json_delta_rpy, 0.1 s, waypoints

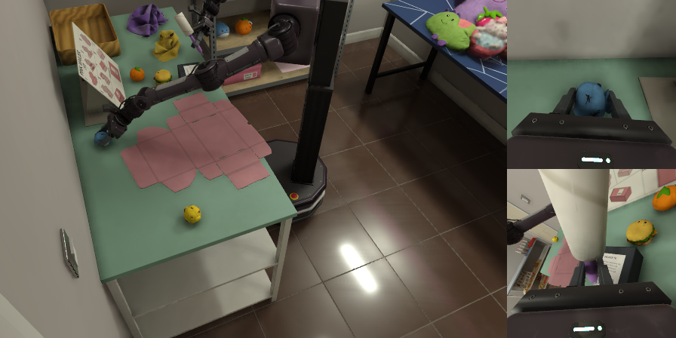R 494 -75 965, 18 88 -45, 66 -45 -61, 21. L 780 451 803, 70 31 -65, 40 -92 0, 59. Base. Camera 20 1576 2015, 6 -66 -75, -99 -14 4

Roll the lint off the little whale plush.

{"right": {"position": {"x": 0.0, "y": -0.1, "z": 0.1}, "rotation": {"roll": 0.0, "pitch": 0.5, "yaw": 0.0}, "grip": 0.00}, "left": {"position": {"x": -2.2, "y": 1.4, "z": 0.4}, "rotation": {"roll": -0.3, "pitch": -0.3, "yaw": -0.3}, "grip": 0.52}, "base": {"forward": -0.1, "left": 0.1, "turn_left": 0.0}}
